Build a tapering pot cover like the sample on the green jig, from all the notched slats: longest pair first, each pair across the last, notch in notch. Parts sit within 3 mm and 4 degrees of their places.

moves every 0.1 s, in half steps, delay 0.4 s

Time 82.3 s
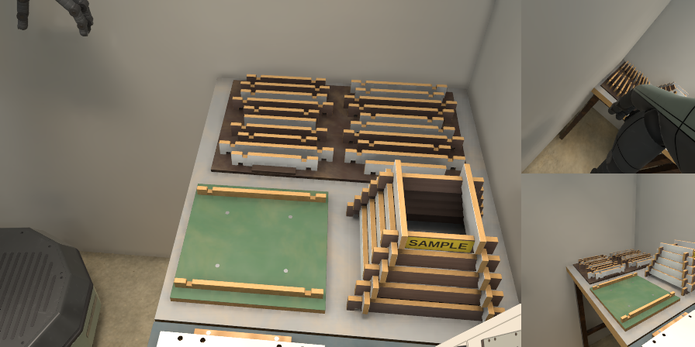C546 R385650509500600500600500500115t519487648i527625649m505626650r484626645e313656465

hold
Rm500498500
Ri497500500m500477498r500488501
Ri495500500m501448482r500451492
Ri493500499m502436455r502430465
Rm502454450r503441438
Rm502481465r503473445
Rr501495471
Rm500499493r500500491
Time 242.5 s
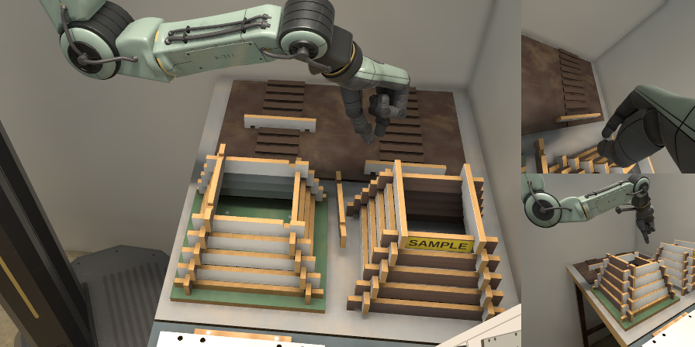C546 R547656427521595477574500568000t519543648i522570650m508553579r486549571e435616439

R530570524495462488500m500500503r500500502
R522572516497468489500m500501502
R512566508499476491500m500501502
R503554503500484494500m500501502
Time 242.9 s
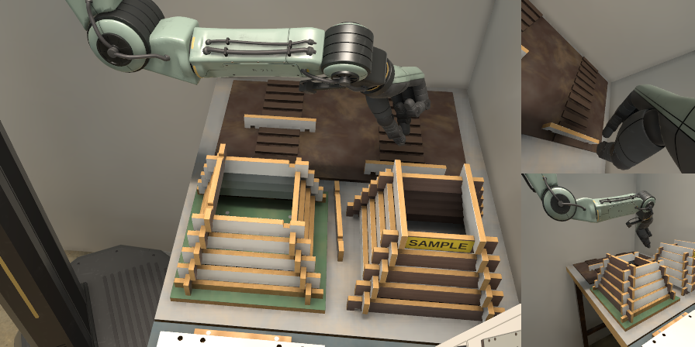C546 R561669437539590481541501591000t519542648i521571650m508551586r487548578e446611438

R500532500499492496500
R498512499m500501501
hold
hold
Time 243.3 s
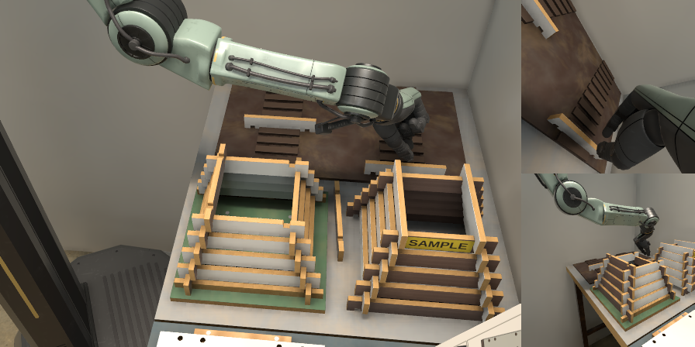C546 R565683440548587488523500597001t519542648i521571650m508552589r487548579e454607435

R500512500
R501524498
R500526500
R500522500
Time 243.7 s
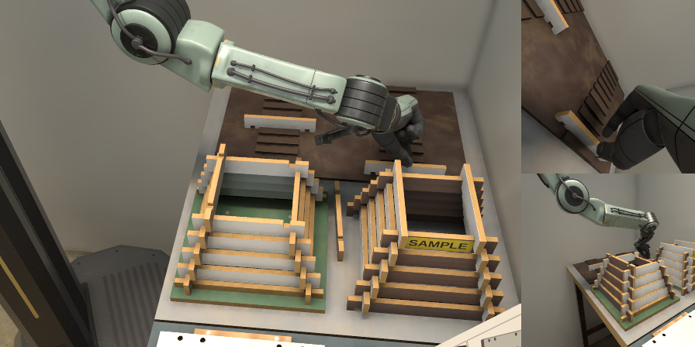C546 R565684440549587489522500597001t520542648i521571650m508553590r487548579e454607435

R497514501
hold
hold
hold
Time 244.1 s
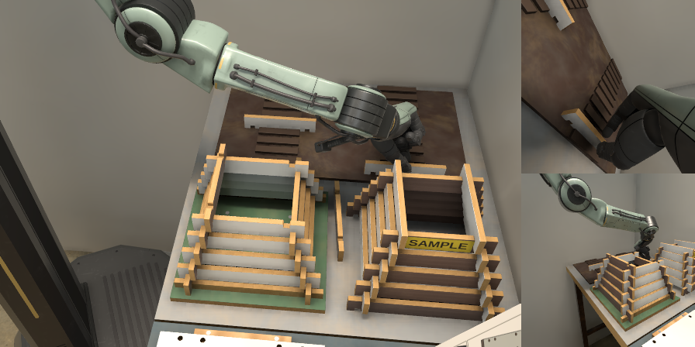C546 R565689440549587489522500597001t520542648i521571650m508553590r487548579e457606435

hold
R503502499t500504500i500497500
hold
R500496500i500497500
R497474501t500501500i500499500
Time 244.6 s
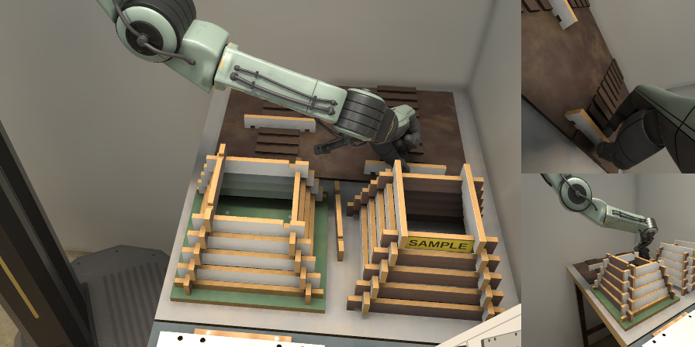C546 R564690440549587489522500597001t520542648i521571650m508553590r487548579e457606435

R498448499t501504498i501495498m500500498r500500499
R496426499502500501500t501508497i502492497m500499496r500500496
R492412498t501509497i502491497
R479412493502498501500m500500496r500500496
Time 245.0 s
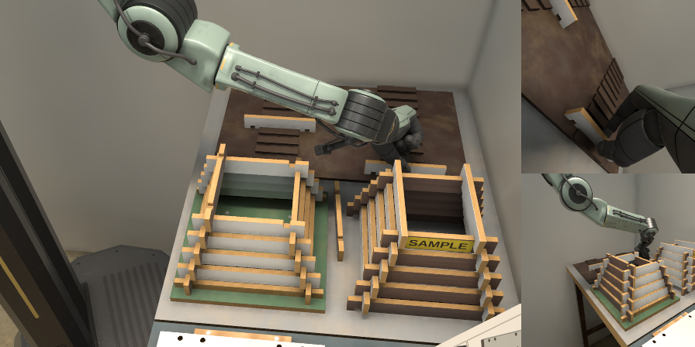C546 R565689440549587489522500597000t520544649i521570650m508553590r487548579e456606435

R463416486m500500496r500500497
R448422479503500499500m500500496r500500497
R425432472504500499500m500500496r500500497
R404444465504498501500m500500496r500501497
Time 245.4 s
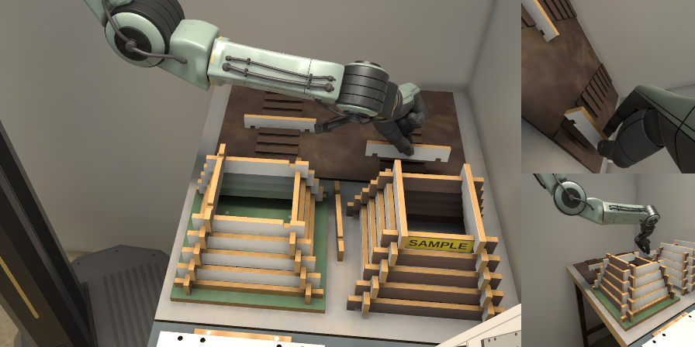C546 R563672439549587489522499598000t520545648i522569650m508552586r487548576e449610436

R391458461504498501500
R387470459506498502500m500500497r500501497
R385476459506498502500
R385478459504498501500m500501498r500501498
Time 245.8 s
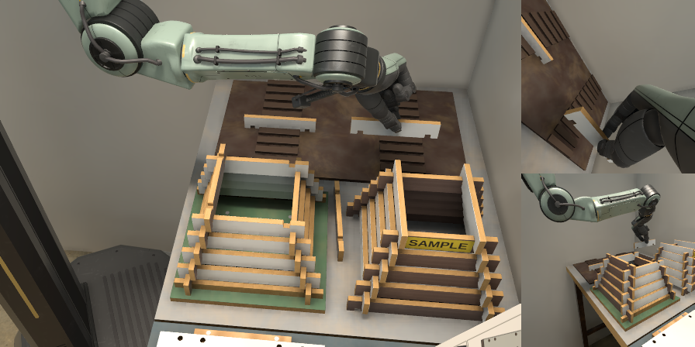C546 R549655434550586492521497598000t520545648i522568650m508552581r487549572e436615436

R385480459504498501500
R386482457504498501500m500502499r499502499
R390484458
R400490464501498503500
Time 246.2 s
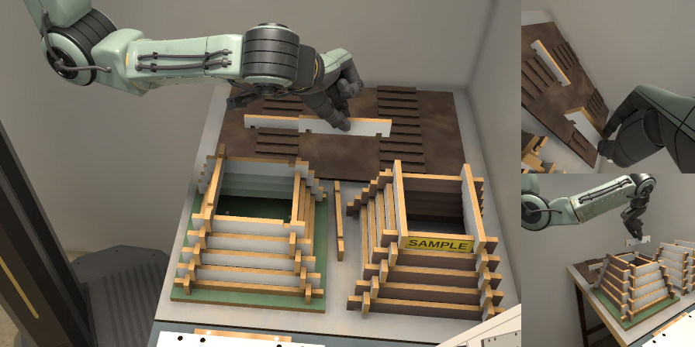C546 R524648425550586495520494598000t520545648i522568650m508552577r487550569e419619439

R432508476
R468524488501500503500
R489520494
hold
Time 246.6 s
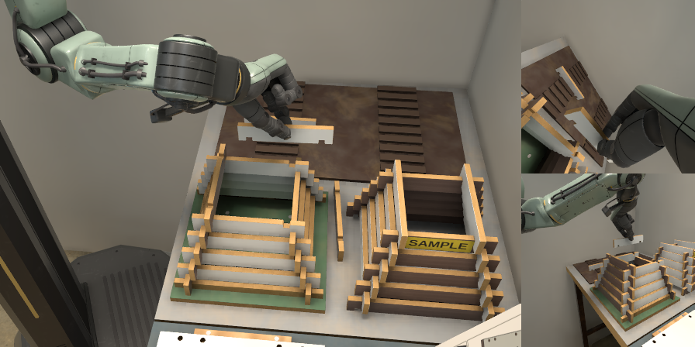C546 R499643416551586498519491598000t520545648i522568650m508554576r486552567e409620444

hold
hold
R499506502497502501500
R501514503496506501500
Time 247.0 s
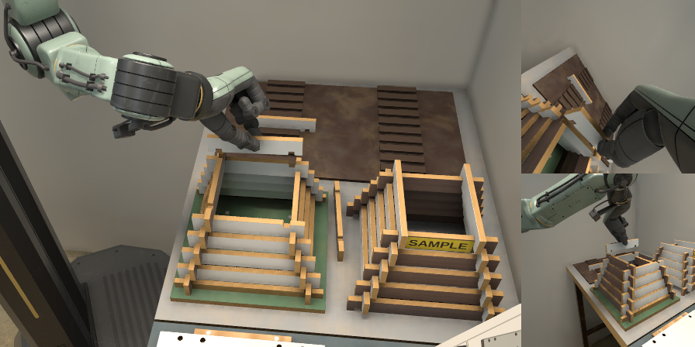C546 R492646413551586499519490598000t520545648i522568650m508554576r486552567e407621445

R501516503
R500516500
R500516500
R500516500
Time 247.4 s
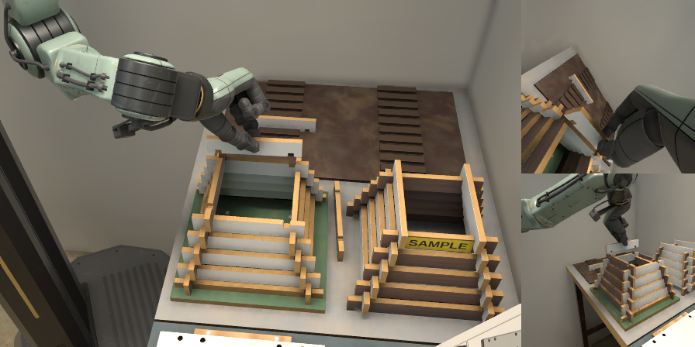C546 R492648413550587497520492598000t520545648i522568650m508554576r486552567e406621446

R500516500
R500514500
R499508502
hold
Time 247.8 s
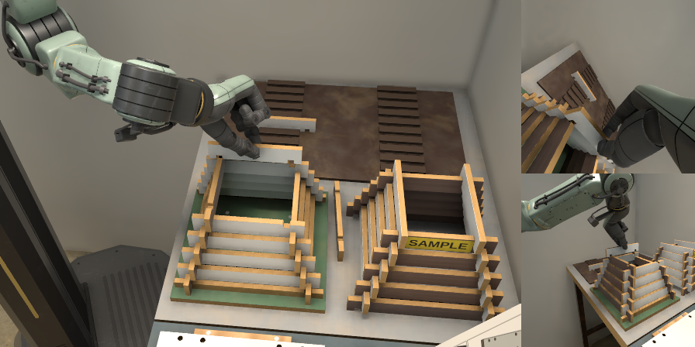C546 R492651413550586496521493597000t520545648i522568650m508554576r486552567e406621447

Rt503508498
hold
hold
R500498500503502499500
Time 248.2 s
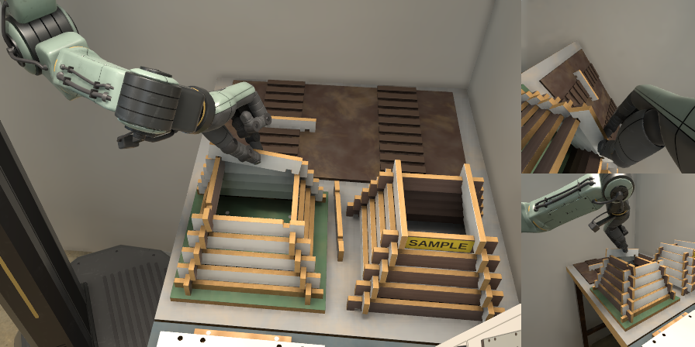C546 R492654413550586496521493597000t519545648i522568650m508554576r486552567e405621448

R500498500503502497500
R497500501501500496500
R497502501499500496500
R498502499500500494500
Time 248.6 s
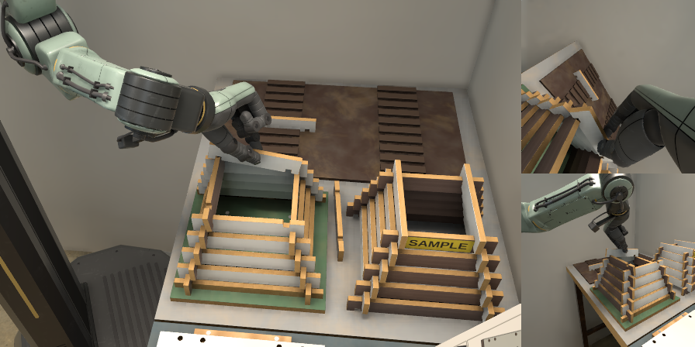C546 R492654413550586496521492597000t520545648i522568650m508554576r486552567e405621448

R498500499500500494500
R497500501500500494500
R497502501498500493500
R497502501498500493500
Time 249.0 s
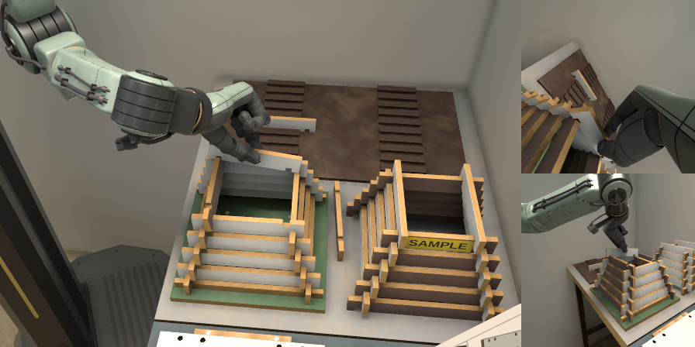C546 R492654413553585496522491597000t520545648i522568650m508554576r486552567e404621449

R497502501500500494500
R498502499500500494500
R498500499500500494500
R496500501500502494500
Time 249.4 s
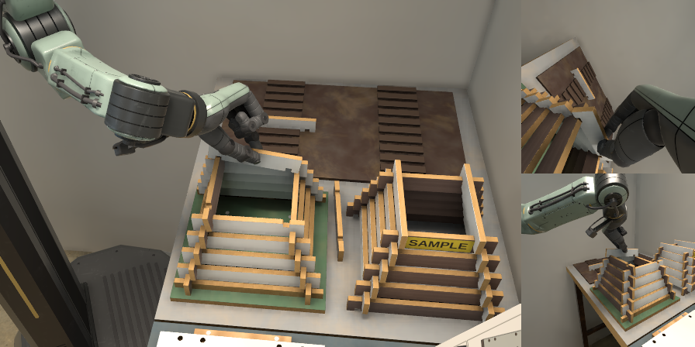C546 R492654413557582496521490597000t520545648i522568650m508554576r486552567e403621451

R497502501498500493500
R497502501498500493500
R497502501499500496500
R498502499
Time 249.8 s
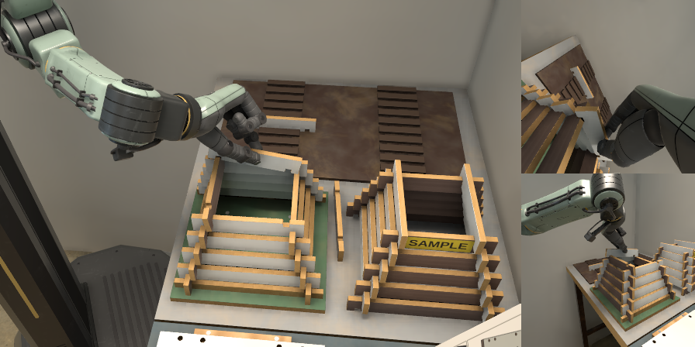C546 R492654413561579496521489597000t520545648i522568650m508554576r486552567e402620452

hold
hold
hold
hold
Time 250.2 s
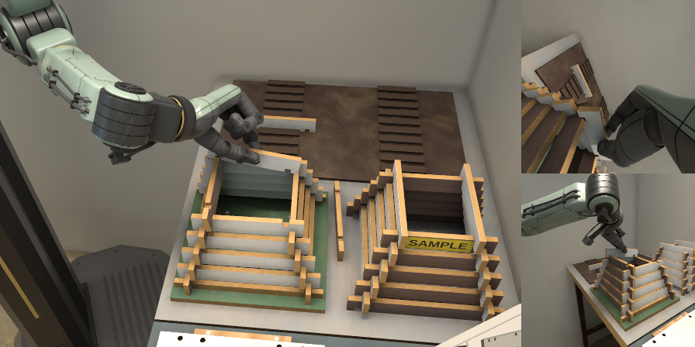C546 R491654414565576495520489597000t520545648i522568650m508554576r486552567e401620453

hold
hold
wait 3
Rt504508498i500493498
hold
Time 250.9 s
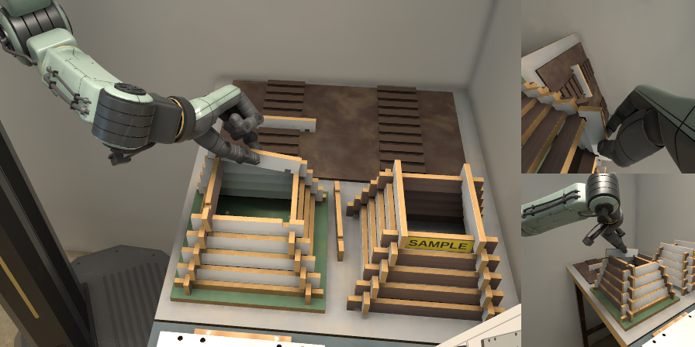C546 R491654413564576495520489597000t520545648i522569650m508554576r486552567e401620453

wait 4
R499500502499502497500
R499500502497502495500
R499500502497502495500
R500500500500500494500
R498502499500500494500
R498502499500500494500
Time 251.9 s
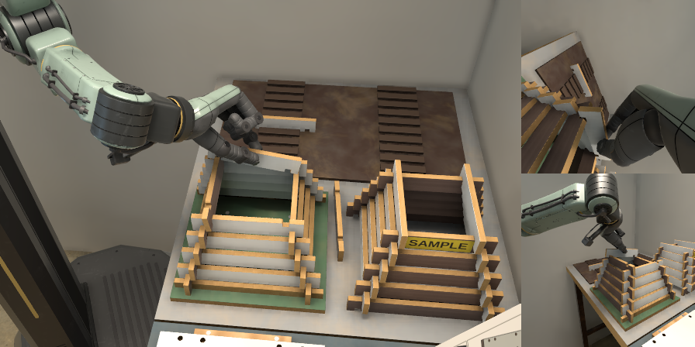C546 R491654413566575494521490597000t521545648i522569650m508554576r486552567e400620454

R497502501500500494500
R497502501498500493500t501508497i501492497
R497502501498500493500
R498500499500500494500
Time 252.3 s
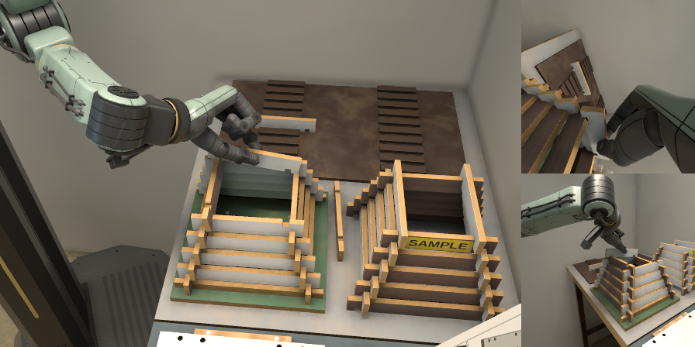C546 R491654413569572494520489597000t521545648i522569650m508554576r486552567e400620456

R498500499500500494500
R498502499500500494500
R497502501500502494500
R497502501498502493500
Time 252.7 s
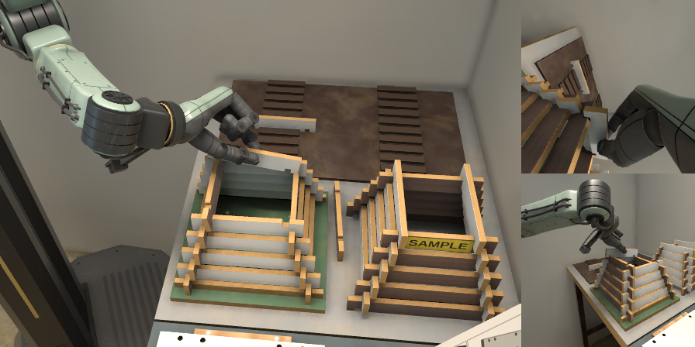C546 R491654414573568493520488597000t520545648i522569650m508554576r486552567e399620457

R497502501498500493500
hold
R498500499501500498500
R498500499
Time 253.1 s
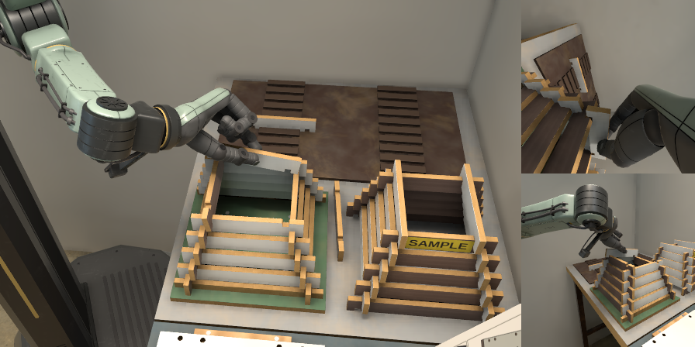C546 R491655413576564492520488597000t520545648i522569650m508554576r486552567e398620459

hold
hold
R497500501496500499500
R497500501494500500500
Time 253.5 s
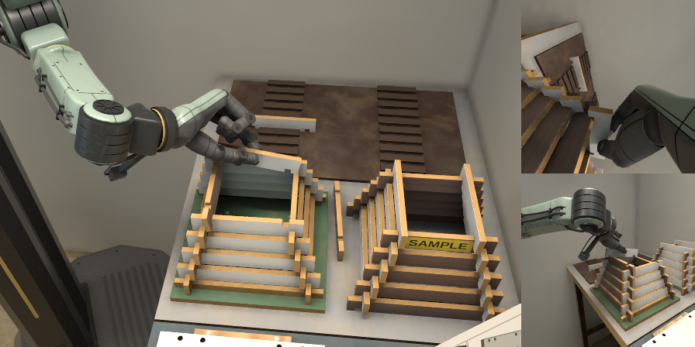C546 R491655413578563493519488597000t520545648i522569650m508554576r486552567e398620459

R497498501494500500500
R497498501494500500500
R497500501495500496500
R497502501497500495500
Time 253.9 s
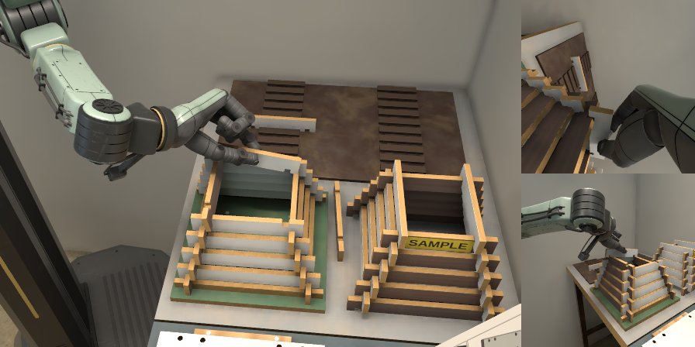C546 R491655414578562491519490598000t520545648i522569650m508554576r486552567e397620460

R497502501500500494500
R497500501500500494500
R497500501500500494500
R497502501500500494500
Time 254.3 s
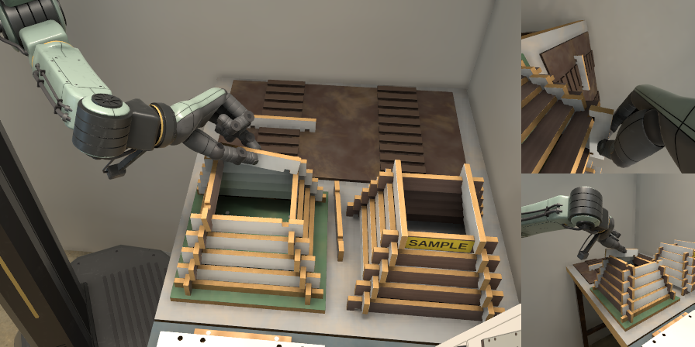C546 R490655414579560489519493598000t520545648i522569650m508554576r486552567e397619461

R498502499498500493500
R496500499498502493500
R496500501499502491500
R497502501500500494500
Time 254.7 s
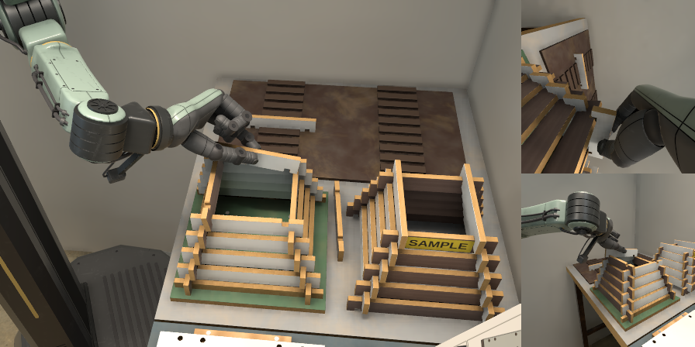C546 R490655414582556489518492598000t520545648i522569649m508554576r486552567e396619463

R497502501500500494500
R498502499498500493500
R497502501498500493500
R497502501500500494500
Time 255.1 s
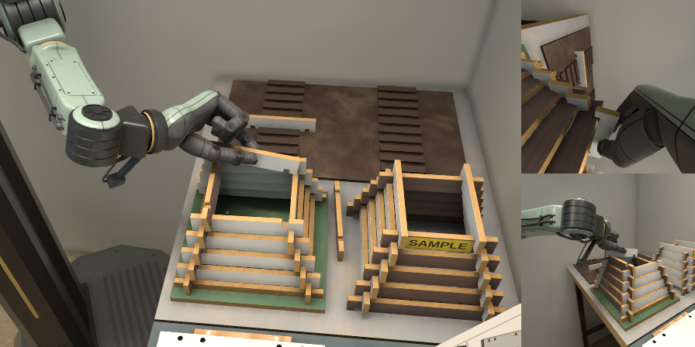C546 R490655414585551488519492598000t520545648i522569649m508554576r486552567e396619464

hold
hold
hold
hold
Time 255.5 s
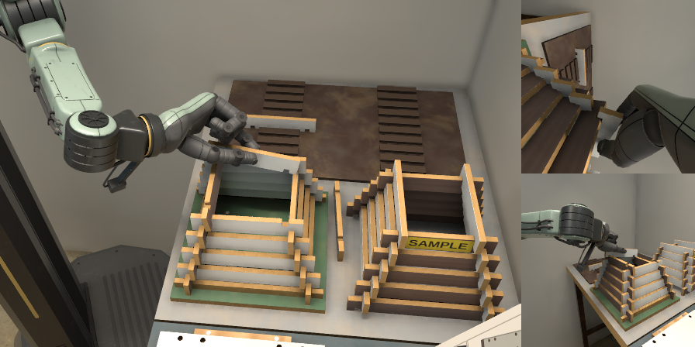C546 R490655414588547488518491598000t520545648i522569649m508554576r486552567e396619465

hold
hold
hold
hold
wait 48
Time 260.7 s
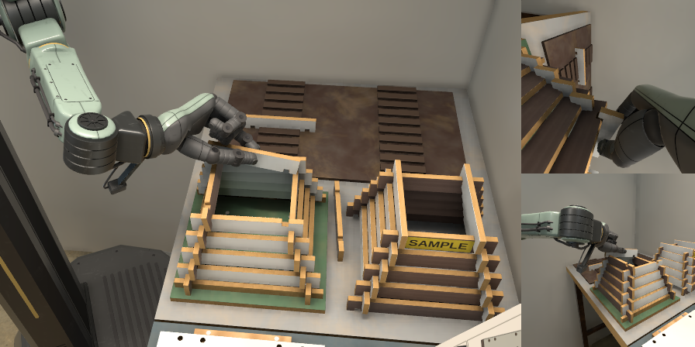C546 R490655414588547488518491598000t520545648i522569649m508554576r486552567e396619465

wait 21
R500496500
R500490500
R500486500
R502484501
R502480501
R503476499
R501474498
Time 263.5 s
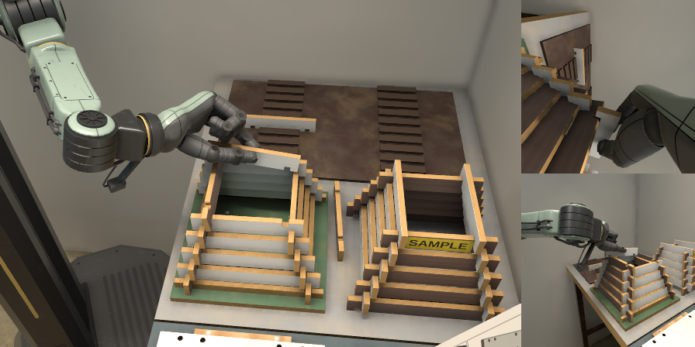C546 R490653414588547488518491598000t520545648i522569649m508554576r486552567e396619465

R500478500
R500486500501500498500
hold
hold
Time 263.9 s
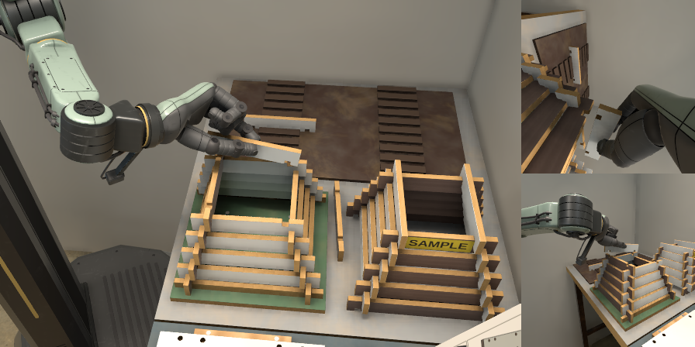C546 R490649414588547488518491598000t521545648i522569649m508554576r486552567e396619465

hold
R514488509
R531476521499500502500
R552482536499498504500
R567496545498498506500t500507498
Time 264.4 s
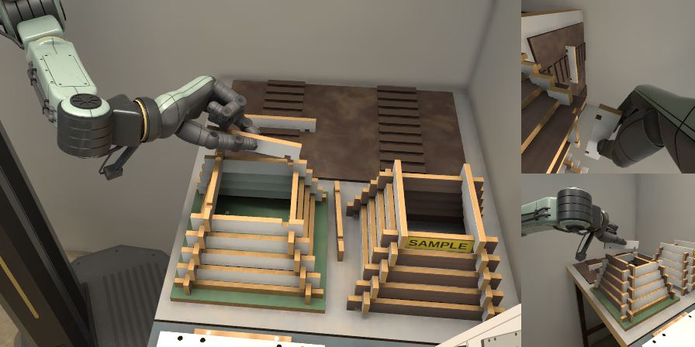C546 R490646414588546488518491598000t521545648i522569649m508554576r486552567e396619465

R574506549498498506500
R576510552499498504500
R576512552501498504500
R576516550500496506500
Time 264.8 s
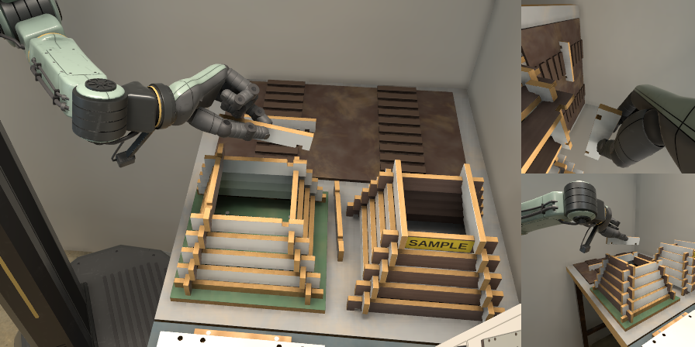C546 R499643419587548488518492598000t521545648i522569649m508555576r486552567e393619462

R576518550498496508500
R574518549498498508500
R574516549500498506500
R576516552500496506500
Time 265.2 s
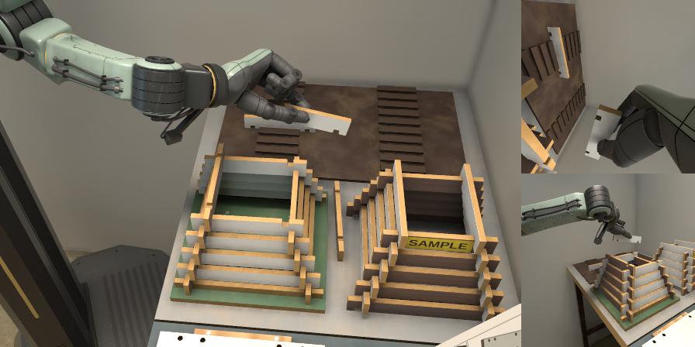C546 R516646431584552488517494598000t520545648i522569649m508555576r486552567e396620454

R576516552498496508500
R576516550498498508500
R576518550499498508500
R574520549499496508500
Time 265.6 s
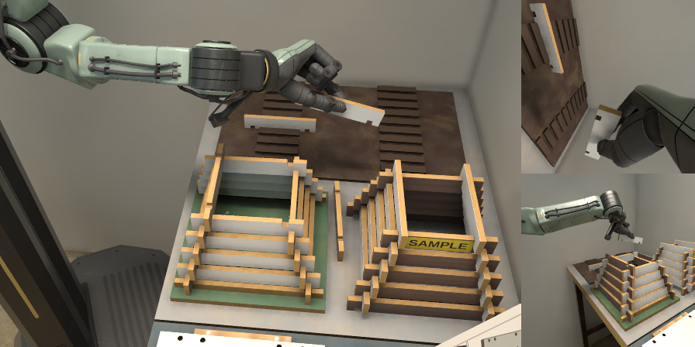C546 R531650440582557489516497599000t520545648i522569649m508555576r486552567e403621448

R574524549498496508500
R573530549498498506500
R567540545500498506500
R562550541500498506500
